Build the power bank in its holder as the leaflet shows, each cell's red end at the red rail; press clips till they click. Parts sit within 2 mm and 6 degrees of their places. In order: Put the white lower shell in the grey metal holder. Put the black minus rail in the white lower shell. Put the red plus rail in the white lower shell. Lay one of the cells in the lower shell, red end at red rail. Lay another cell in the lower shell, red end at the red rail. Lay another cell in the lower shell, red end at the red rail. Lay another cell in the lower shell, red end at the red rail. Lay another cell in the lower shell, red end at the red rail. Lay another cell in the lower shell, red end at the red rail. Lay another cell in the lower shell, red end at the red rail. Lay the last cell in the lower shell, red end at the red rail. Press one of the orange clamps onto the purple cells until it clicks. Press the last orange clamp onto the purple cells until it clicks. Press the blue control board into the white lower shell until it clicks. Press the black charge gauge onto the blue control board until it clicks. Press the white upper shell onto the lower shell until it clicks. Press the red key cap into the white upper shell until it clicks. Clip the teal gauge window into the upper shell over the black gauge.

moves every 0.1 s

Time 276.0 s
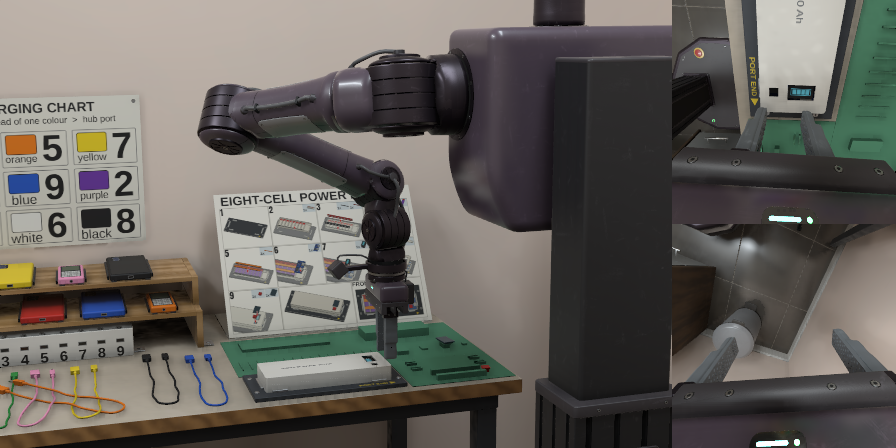C511 R623606754500600501433499574110e627586669 L522636665500600500478500598032e461534639

L548499505500503500500e536507539
L548499506500503500500
L548500506500503500500
L549500506500503500500
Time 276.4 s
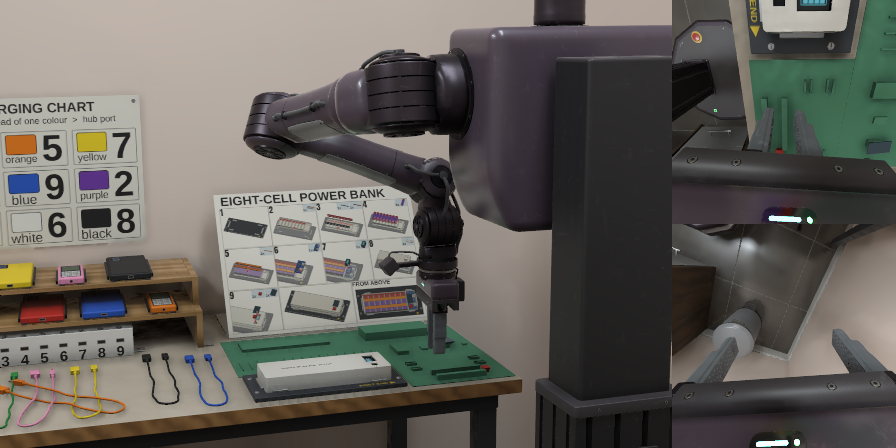C511 R623606754500600501433499574110e627586669 L543636669500600500483500599023e477538656

L547500505501503500500
L542503505501503499500
L534507504500502499500
L520509502500501500500
